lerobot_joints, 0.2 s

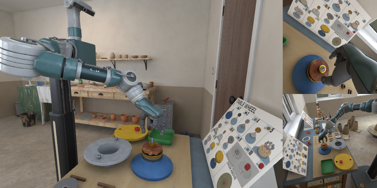R joints 72 57 -90 101 46 -55 59, 589 -224 161, -2 0 -100, 100 -2 -2, 38, tips 15 10 125, 15 83 126, 6 44 75, -10 40 66, -21 39 60. Torso joints 797. Base. Camera 701 -738 400, -29 94 -17, 95 30 1
{"j1.pos": 72.0, "j2.pos": 57.1, "j3.pos": -89.9, "j4.pos": 100.8, "j5.pos": 45.8, "j6.pos": -55.0, "j7.pos": 59.2, "grip.pos": 39, "thumb_x.pos": 15.3, "thumb_y.pos": 10.5, "thumb_z.pos": 124.8, "index_x.pos": 15.3, "index_y.pos": 82.8, "index_z.pos": 125.7, "middle_x.pos": 6.2, "middle_y.pos": 43.7, "middle_z.pos": 74.7, "ring_x.pos": -9.7, "ring_y.pos": 39.8, "ring_z.pos": 65.8, "little_x.pos": -21.2, "little_y.pos": 39.1, "little_z.pos": 60.0, "t1.pos": 796.9, "forward.pos": 0.0, "left.pos": 0.0, "turn_left.pos": 0.0}

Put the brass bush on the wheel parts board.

{"j1.pos": 71.8, "j2.pos": 56.8, "j3.pos": -89.8, "j4.pos": 100.5, "j5.pos": 45.3, "j6.pos": -55.1, "j7.pos": 59.9, "grip.pos": 40, "thumb_x.pos": 15.3, "thumb_y.pos": 10.6, "thumb_z.pos": 124.8, "index_x.pos": 15.3, "index_y.pos": 83.0, "index_z.pos": 125.7, "middle_x.pos": 6.9, "middle_y.pos": 43.7, "middle_z.pos": 74.3, "ring_x.pos": -9.8, "ring_y.pos": 39.7, "ring_z.pos": 65.7, "little_x.pos": -21.9, "little_y.pos": 39.1, "little_z.pos": 59.6, "t1.pos": 796.9, "forward.pos": 0.0, "left.pos": -0.1, "turn_left.pos": 0.0}
